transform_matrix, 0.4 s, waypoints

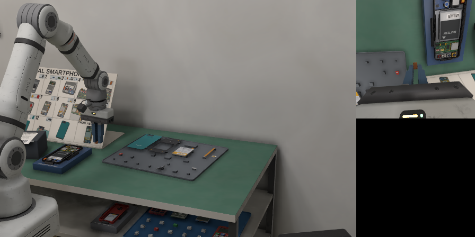R 554 3 873, 0 4 -100, 0 100 4, 10. Base. Camera -952 -995 1539, 87 39 -31, 41 -91 -1
matrix: -1.000 -0.002 0.000 0.554 -0.002 0.999 0.037 0.003 0.000 0.037 -0.999 0.873; gripper: 0.010
base: 0.000 0.000 0.000

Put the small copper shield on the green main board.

matrix: -0.999 -0.041 -0.002 0.523 -0.041 0.996 0.079 0.090 -0.001 0.079 -0.997 0.868; gripper: 0.009
base: -0.001 0.000 0.000
